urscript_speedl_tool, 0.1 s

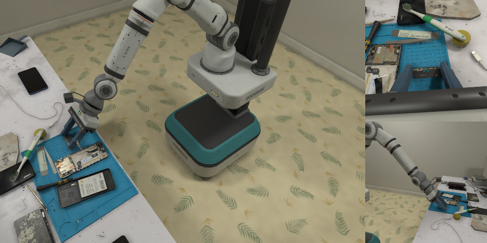R -356 732 527, -59 66 -46, -61 0 79, 54. Camera 748, 3 76 64, 100 -4 0

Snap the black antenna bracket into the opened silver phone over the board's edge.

speedl(in_tool([0.035, 0.013, -0.035, 0.00, 0.00, 0.00]), a=5)
rq_move(137)
